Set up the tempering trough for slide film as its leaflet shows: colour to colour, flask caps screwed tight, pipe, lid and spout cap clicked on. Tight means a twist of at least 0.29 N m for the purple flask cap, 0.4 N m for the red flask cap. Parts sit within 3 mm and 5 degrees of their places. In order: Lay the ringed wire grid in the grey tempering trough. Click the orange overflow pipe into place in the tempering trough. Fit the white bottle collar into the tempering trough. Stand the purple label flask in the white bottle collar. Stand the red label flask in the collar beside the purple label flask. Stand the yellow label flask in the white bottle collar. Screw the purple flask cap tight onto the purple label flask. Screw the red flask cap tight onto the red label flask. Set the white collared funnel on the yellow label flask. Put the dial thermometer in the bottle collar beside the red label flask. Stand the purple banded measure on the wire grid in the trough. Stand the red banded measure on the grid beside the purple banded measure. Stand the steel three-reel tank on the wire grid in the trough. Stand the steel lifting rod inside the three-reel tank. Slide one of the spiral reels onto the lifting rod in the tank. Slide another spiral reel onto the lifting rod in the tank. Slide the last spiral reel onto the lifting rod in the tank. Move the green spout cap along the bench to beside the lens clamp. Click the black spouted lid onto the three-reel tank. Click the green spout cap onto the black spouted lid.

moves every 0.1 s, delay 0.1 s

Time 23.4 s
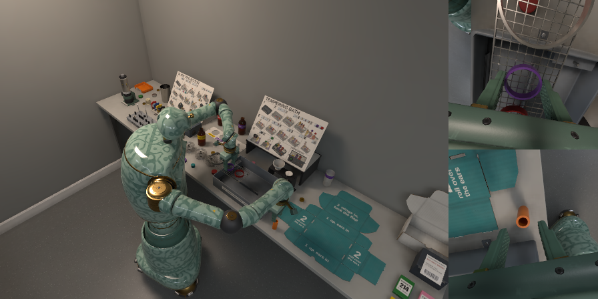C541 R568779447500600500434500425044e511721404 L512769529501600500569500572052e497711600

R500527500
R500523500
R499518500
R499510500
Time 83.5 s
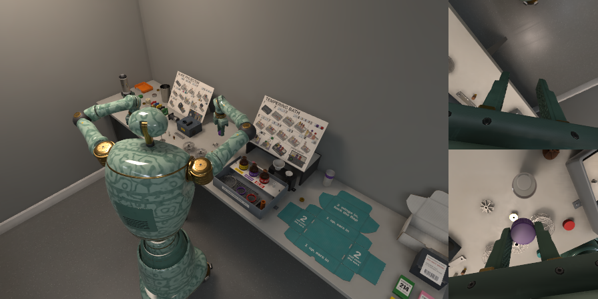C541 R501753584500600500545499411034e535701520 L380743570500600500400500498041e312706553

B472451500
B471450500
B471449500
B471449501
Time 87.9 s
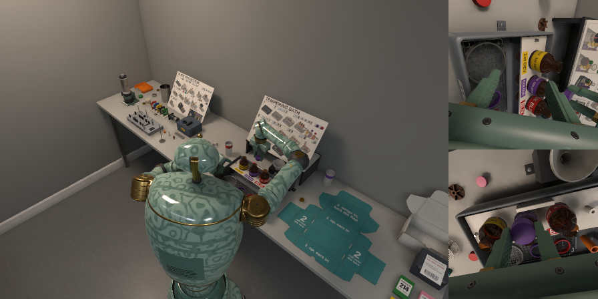C541 R553759534500600499573499431034e587702471 L509762522550570552564430532068e420759508

L531507500525521510500
L531507500525520511500
L531507501526519512500
L529507501526518513500
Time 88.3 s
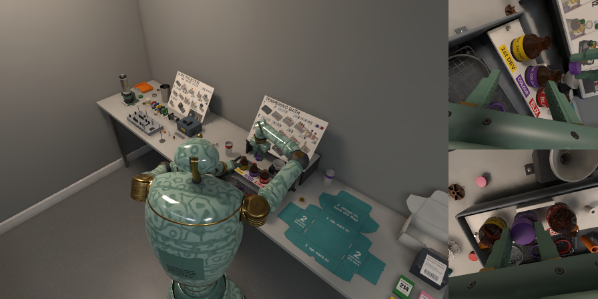C541 R553759534500600499573499431034e587702471 L522765522556558559578439486068e425756509

L527507501527517513500
L524507501527515513500
L522508500527514513500
L521511500523512512500
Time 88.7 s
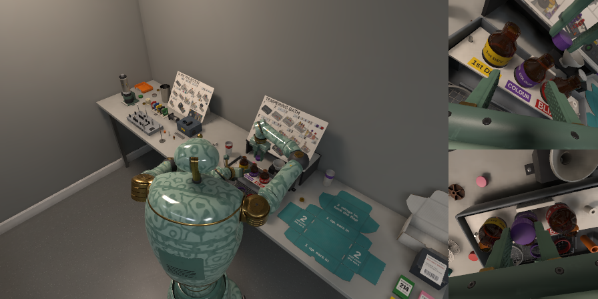C541 R553759534500600499573499431034e587702471 L534768523561545565579467448068e432750511

L519514501518509510500
L514516500513506507500
L508516499509504504500
L503511499504502502500
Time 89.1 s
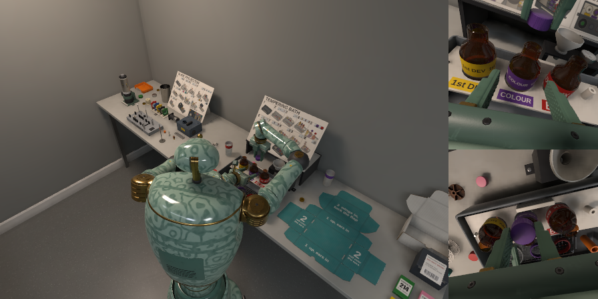C541 R553759534500600499573499431034e587702471 L542773523564536568574496432068e439746511

hold
L500500500500500500500
hold
hold
R494501493
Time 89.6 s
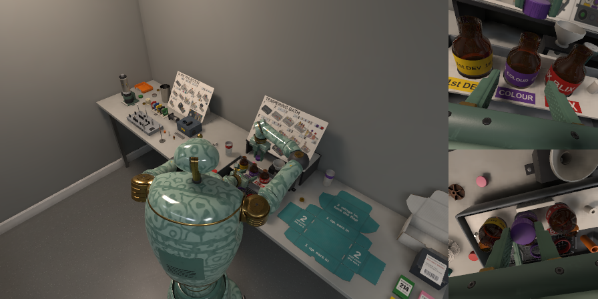C541 R553759534500600499573499431034e587702471 L543776523565535568572500431068e440747511

R488502486
R488503485 L499499499
R490504488
R493505493
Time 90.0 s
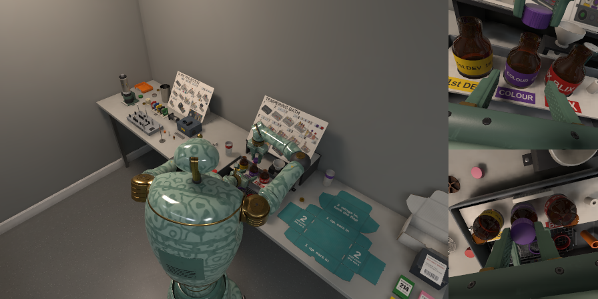C541 R550760530501600499573499431034e589703470 L543776523565535568572500431068e440747511

R495506495
R498507497
R499508499
R500506500
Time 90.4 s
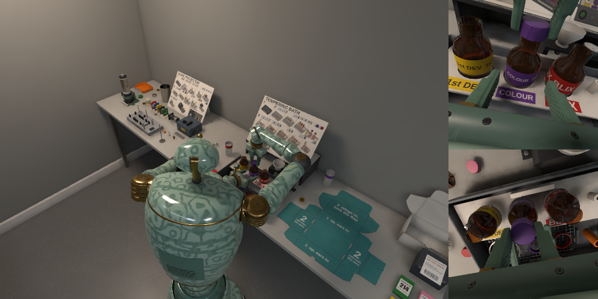C541 R548763528500600499573499431034e589704469 L543776523565535568572500431068e440747511

hold
hold
hold
R500500499500511500500
R500501499500530500500
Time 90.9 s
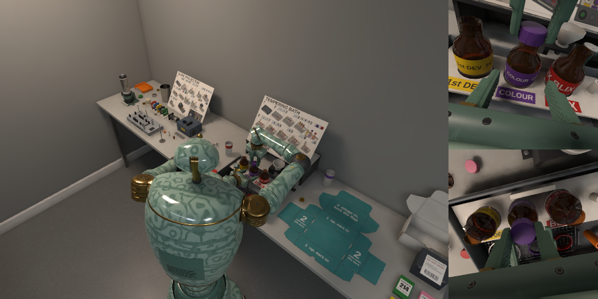C541 R548764528500600499573499431034e589705470 L543776523565535568572500431068e440747511

R499503499500544500500
R500504499500549500500
R500504499500549500500
R500503499500549500500
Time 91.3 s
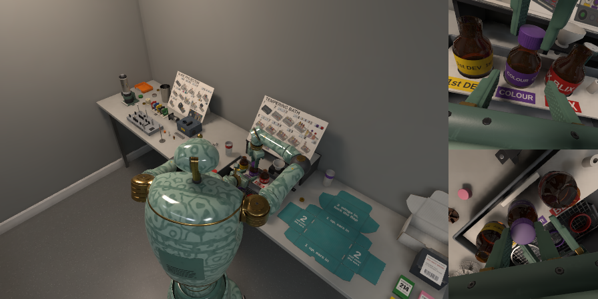C541 R548765528500600499526499404034e590708470 L543776523565535568572500431068e440747511

R499503499500550500500
R499503499500550500500
R499503499500550500500
R499503499500550501500
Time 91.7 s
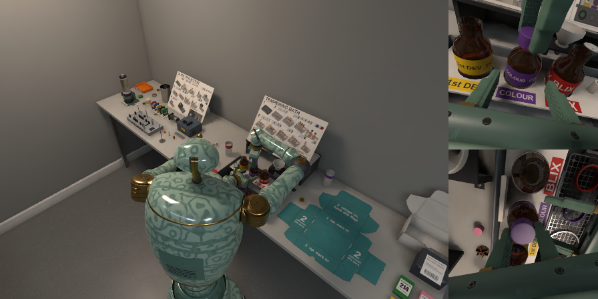C541 R548766528500600500457500410034e590711470 L543776523565535568572500431068e440747511

R499503499500549501500
R499503499500549501500
R499503499499549501500
R499503499499550501500
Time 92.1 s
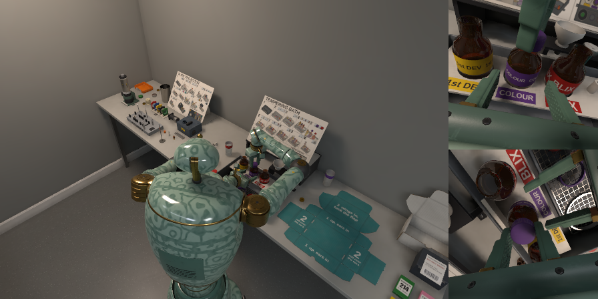C541 R548766528500600500408500460034e590714470 L543776523565535568572500431068e440747511

R498503499499550501500
R498503499500550500500
R498503499500550500500
R498503499500550501500
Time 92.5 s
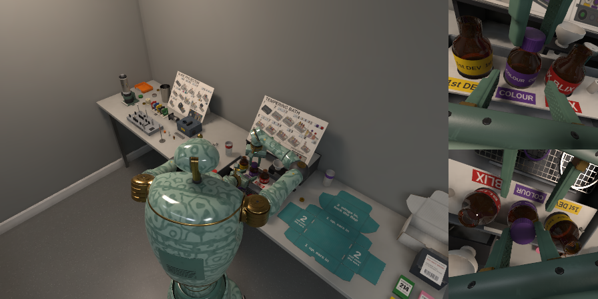C541 R548766528501600500405500530034e590718470 L543776523565535568572500431068e440747511

R498503499500549501500
R498503499500549501500
R498502499500550501500
R498502499500549501500
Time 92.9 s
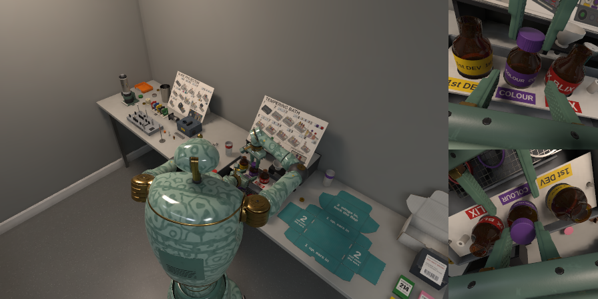C541 R548766528501600501448500586034e589721470 L543776523565535568572500431068e440747511

R498503499500549501500
R498502500500549501500
R499502500500550501500
R499503500500550501500
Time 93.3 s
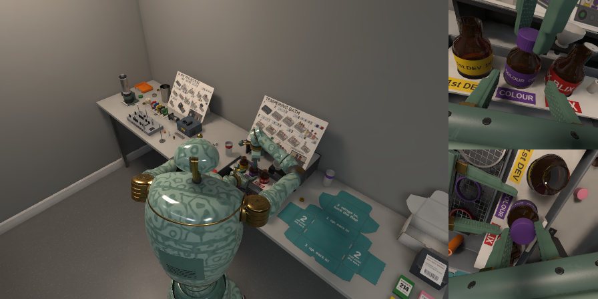C541 R548766528501600500517499599034e588725471 L543776523565535568572500431068e440747511

R499503499500549501500
R499502499500549501500
R499503500500550501500
R499503500500550500500
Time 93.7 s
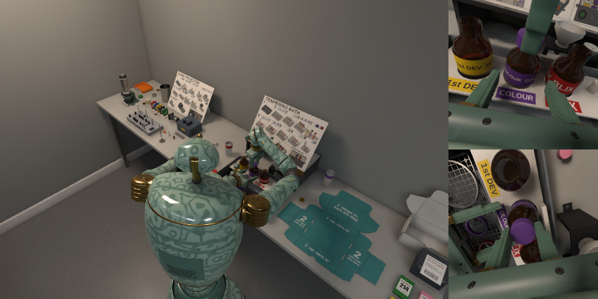C541 R548766528501600500577499563034e587730471 L543776523565535568572500431068e440747511

R500503499499539500500
R500502500499520500500
hold
R500502500500500500500
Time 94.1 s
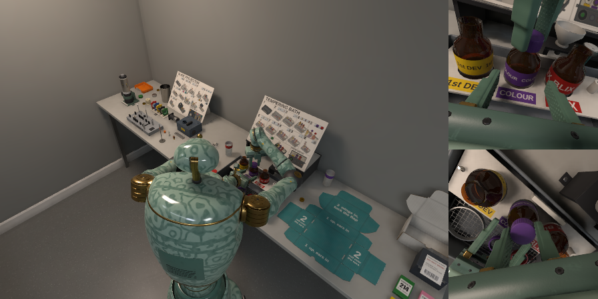C541 R548766528501600500599499515034e586733471 L542776523565535568572500431068e440747511

hold
hold
R500501499500500500514 L503500507
R500500500500496500500 L507500513501500500500
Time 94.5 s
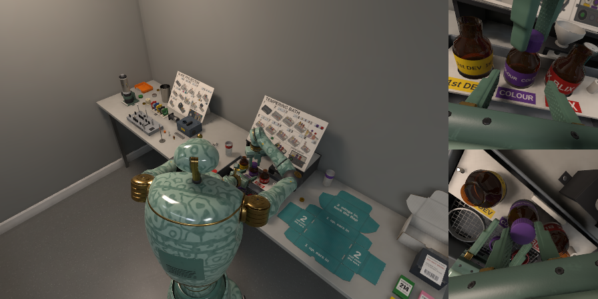C541 R548766528501600500599499514034e586733471 L542776523565535568572500431068e440747511

R500499500500477500500e506483499 L509501515
R500498500500458500500e509473498 L510503512
R500498499500448500500 L509504509
R499500499500446500500 L508504507
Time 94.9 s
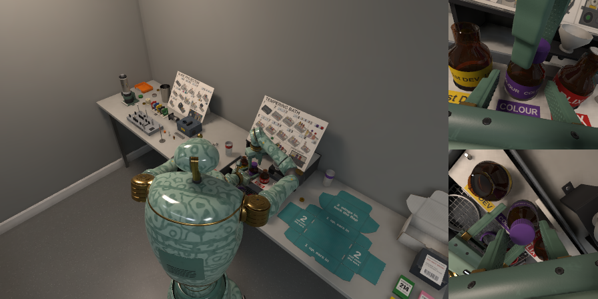C541 R548766528501600500590499543048e588727471 L546777529565534568572501431068e442745511

R499500500500446500500 L504503505
R500499500500446500500
R500499499500445500500
R499499499500446500500
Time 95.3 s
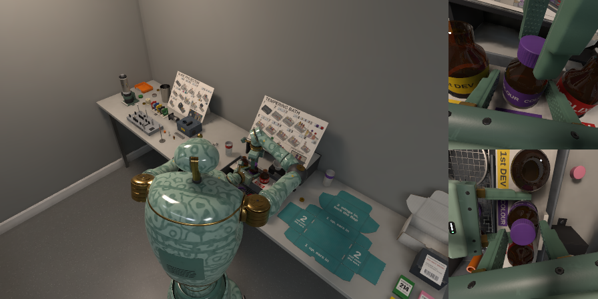C541 R548766528501600500533500594048e589722470 L548778531565534568572501431068e444744510

R499499500500446500500
R500499500500446500500
R500500499500446500500
R500500499501446500500
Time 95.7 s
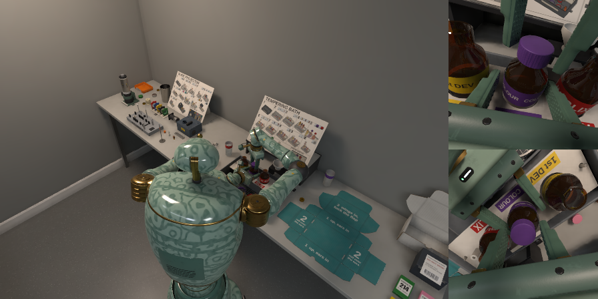C541 R548766528500600500457500590048e590717470 L548778531565534568572500431068e444744510

R500499499501446500500
R500499499500446500500
R499499500500446500500
R499499500500445500500
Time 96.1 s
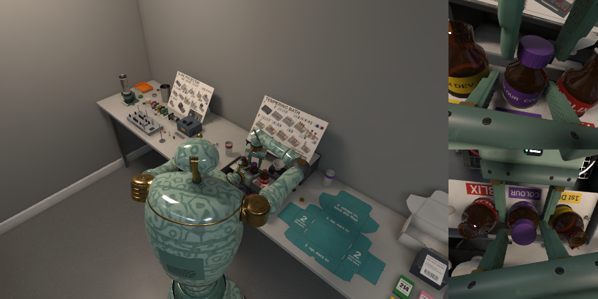C541 R548766528500600500406500534048e590712470 L548778531565534568572500431068e444744510

R500499499500446500500
R500499499500446500500
R500500499500446500500
R500499500500449500500
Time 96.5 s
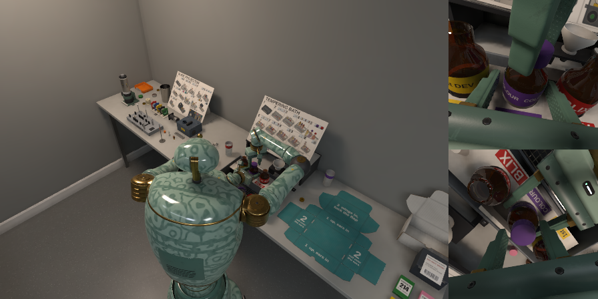C541 R548766528500600499410500457048e590709470 L548778531565534568572500431068e444744510

R500499500500468500500
R500499500500488500500
hold
R499500499
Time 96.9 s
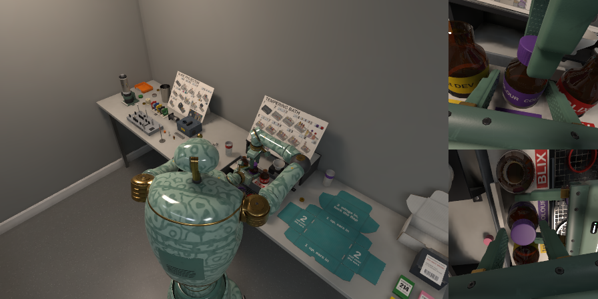C541 R548766528500600499440500420048e589706470 L548778531565534568572500431068e444744510

R499500499500500500460 L500499499500500500460
R499499499500500500460 L500499499500500500460
R500499499500500500460 L500499499500500500460
R500499499500500500490 L499499500500500500490
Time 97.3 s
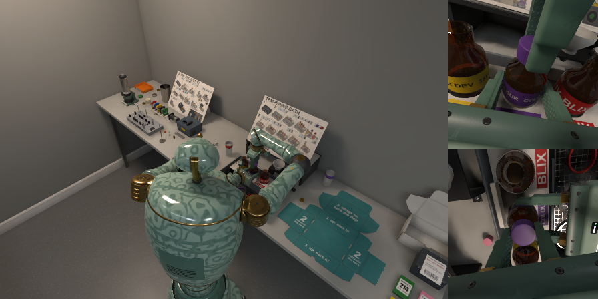C541 R548766528500600499440499420034e589706470 L548778531565534568572500431054e444744510

R500499499500503500490 L499499500500500500490
R500499499500515500490 L499499500500500500490
R500500499500528500500
R500500499500535500500
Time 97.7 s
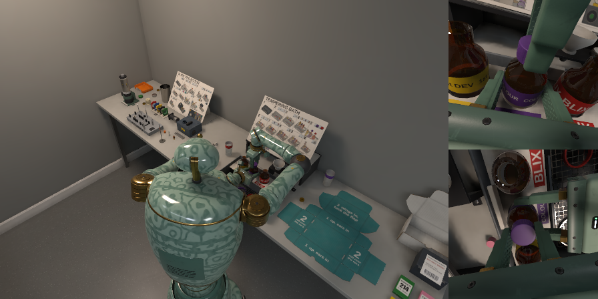C541 R548766528500600499430499429034e590707470 L548778531565534568572501431054e444744510

R500499500500536500500
R500499500500536500500
R500499499500537500500
R500500499500537500500
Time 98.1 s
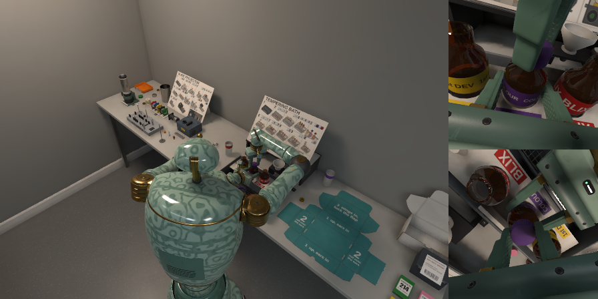C541 R548766528500600500404499473034e590709470 L548778531565535568572501431054e444744510

R500500499500536500500
R500500499500536500500e500509501
R500499499500536500500
R500499499499536500500
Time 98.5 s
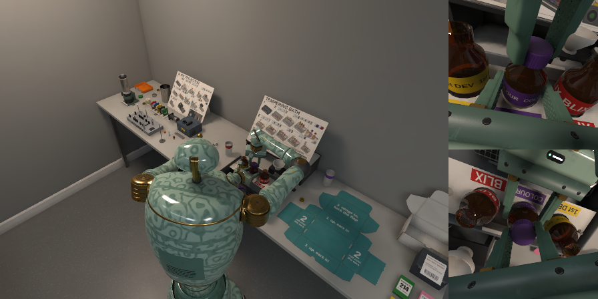C541 R548766528500600500403500526034e590712470 L548778531565534568572501431054e444744510

R500499500499537500500
R500500500499536500500
R500500499500536500500
R500499499500537500500
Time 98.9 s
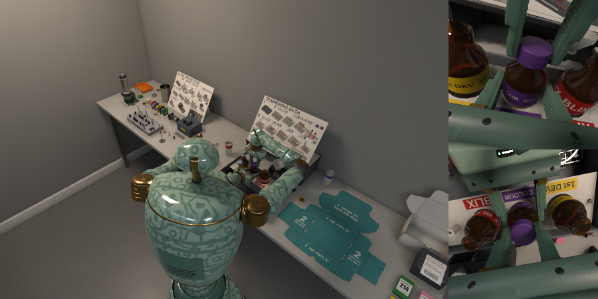C541 R548767528500600500429500570034e590715470 L548778531565535568572500431054e444744510

R500499499500535500500
R500499500499528500500
R499499499500489500500 L499499500500500500500
R500499499
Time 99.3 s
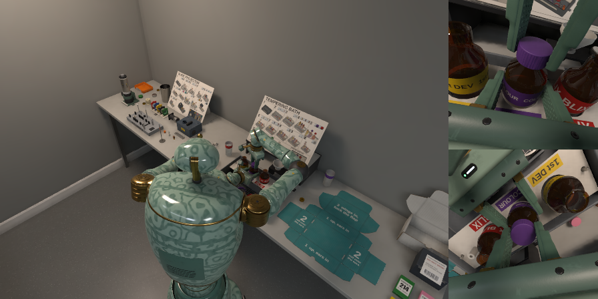C541 R548767528500600500461500592034e590717470 L548778531566535567571500430054e444744511

hold
R500499499500498500500
L500499499
R500499499500498500516 L500499499500501500514
hold
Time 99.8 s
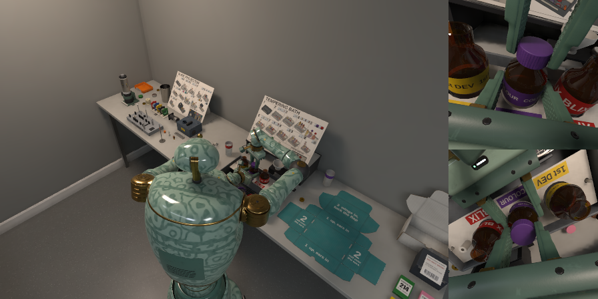C541 R548767528500600500447500585034e590716470 L548778531565535568572501431054e444744510

hold
hold
hold
hold
R499500500500500500482
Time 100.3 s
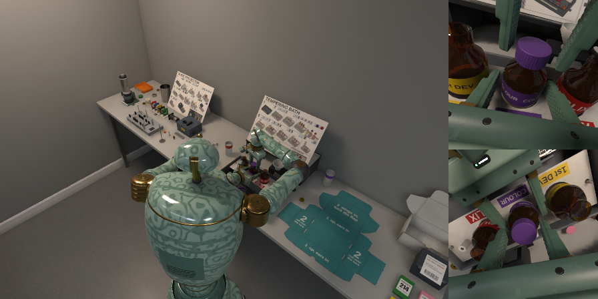C541 R548767528499600500446500584050e590716470 L548778531565535567572501430068e444744510

R499500501
hold
R500499500500500500496
R500498500
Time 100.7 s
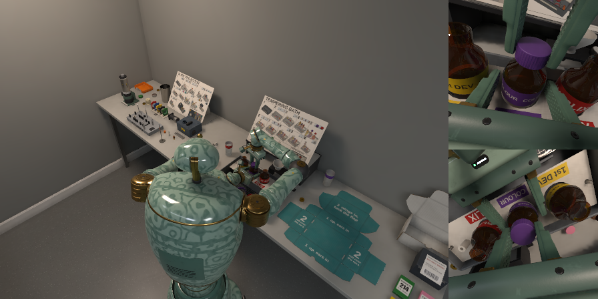C541 R547767529500600500446500584034e590716470 L548778531565535567571501430068e444744510

R500497500
R500496500
R501497500
R501500500
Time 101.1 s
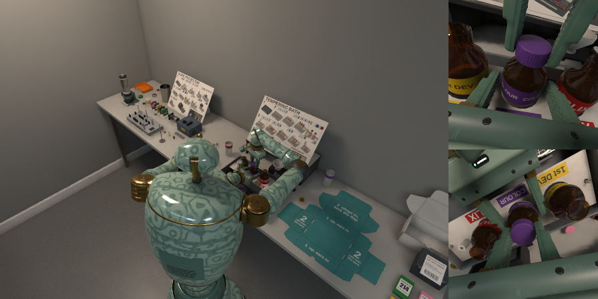C541 R548766529499600500446500584034e590715470 L548778531565535567571501430068e444744510

R500502500
hold
hold
hold
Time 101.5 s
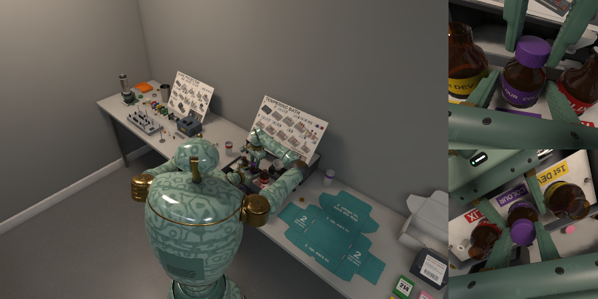C541 R548767529500600500446500584034e590716470 L548778531565535567571501430068e444744510

R500499499500500500521
hold
hold
hold
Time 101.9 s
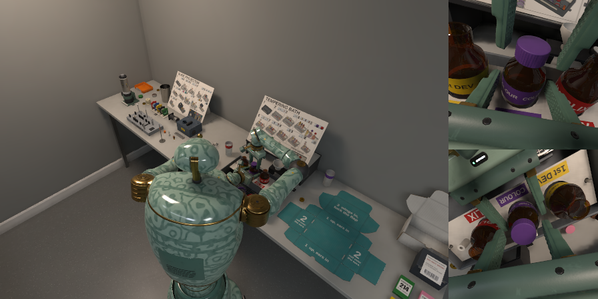C541 R548767529500600500446500584055e590716470 L548778531565535567571501430068e444744510

R499491500 L495497495
R498476500 L487493487
R492469500501495500500 L479489480498499500500
R483474500501485499500 L474488476495499501500
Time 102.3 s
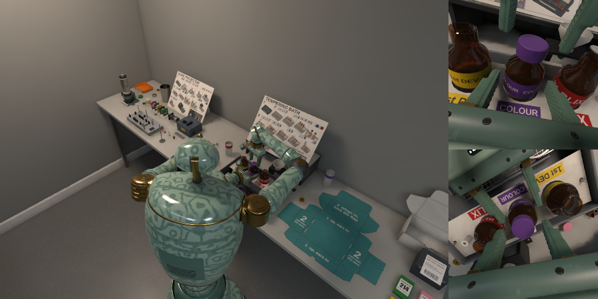C541 R547760529499600500446500584055e589713470 L545777527565535567572501430068e442744511

R475487501500476499500 L466487474490498504500
R471500503500471499500 L457485472484496506500
R468510503500468500500 L451483469480495508500e477499505
R466514503500467500500 L449482468479494509500e480495505
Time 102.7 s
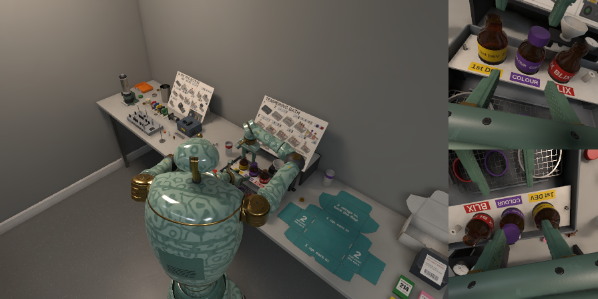C541 R537757530501600500420500560055e584708474 L529771516560550562574493434068e433746513

R465515503500467500500 L447482472479494509500e481490506
R465516503500467500500 L444481479480493510500e477481510
R466516503500468500500 L442480488481493510500e471468512
R465515503501467500500 L440478496480492511500e462458512
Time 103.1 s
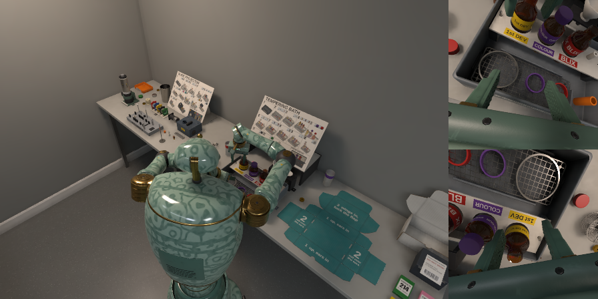C541 R523764532500600500401501516055e576710481 L507763506548573549581485444068e423742516

R467514502501469500500 L440479503479491513500e456455508
R470513502500472500500 L440480509477489515500e453454502
R476510502500477500500 L441479513477488516500e452457497
R482508502500483500500 L442478516478488516500
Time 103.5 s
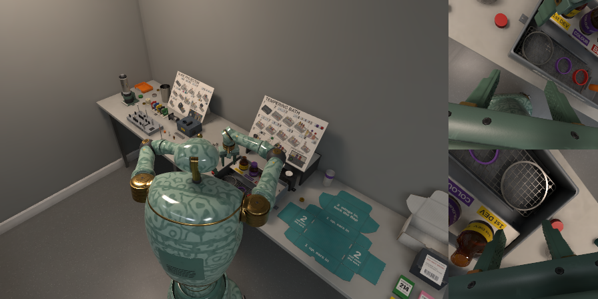C541 R510770533501600500404501473055e566711486 L482755508528592529590485460068e405725519

R489504501501489500500 L447479518481489514500
R495502500 L453481518484490513500
L462484516487492511500
L472487513491494508500
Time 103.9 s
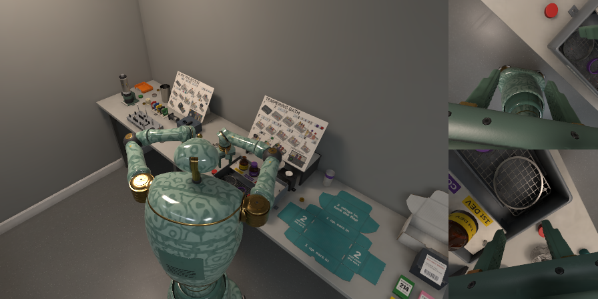C541 R505771533501600501408501460055e561712487 L462747515507600507597495476068e389711515

L483492508495496505500
L492496503
hold
hold
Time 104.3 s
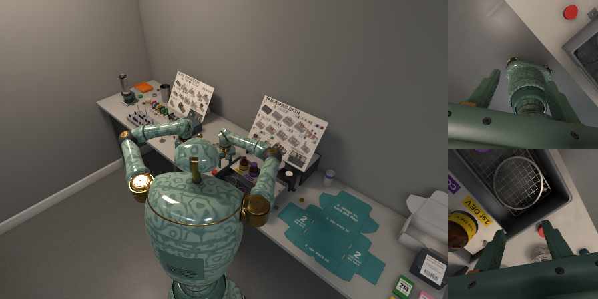C541 R505771533501600501408501460055e561712487 L455744518501600501598499481068e385706512

R500499499
B501497505
B503487518
B506474536
B509463552
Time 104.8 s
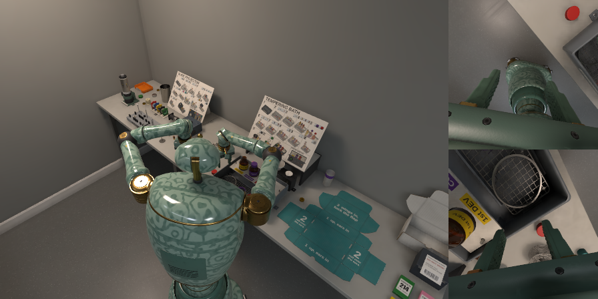C541 R504771534501600501410501457055e562712489 L455744517501600501599499484068e385706511

B510458561
B511457562
B510461556
B507471542
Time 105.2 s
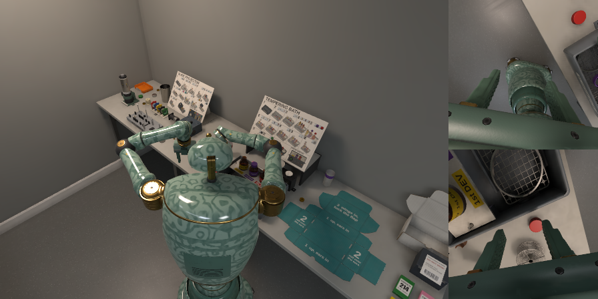C541 R500771538501600501418501442055e564712503 L454744513501600501600499501068e386706496

B503485522
hold
hold
hold
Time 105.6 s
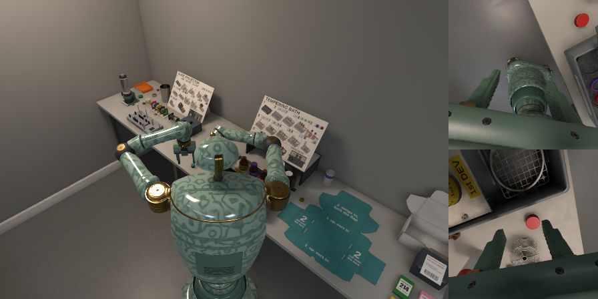C541 R498771540501600501422501438055e564712510 L454744512501600501600499507068e387706488

hold
hold
hold
R499501500
R494511504500496500500
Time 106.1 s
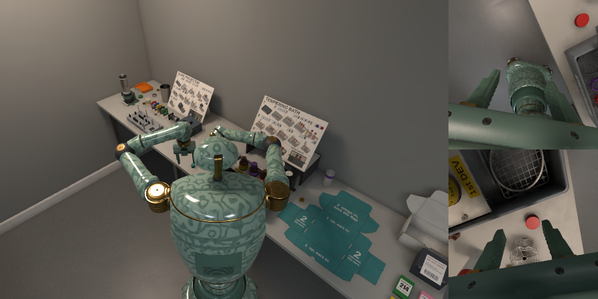C541 R498771540501600501422501438055e564712510 L454744512501600501600499507068e387706489

R487521507499493500500
R483527510499491500500
R482528510500491500500
R486523508500492500500
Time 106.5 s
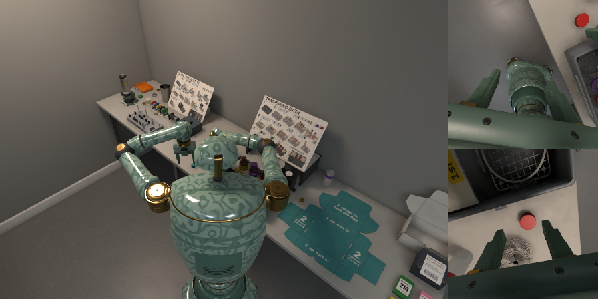C541 R493780543501600500428500430055e558716510 L454744512501600501600499507068e387706489

R490516506500495501500
R495508503500497501500
hold
hold
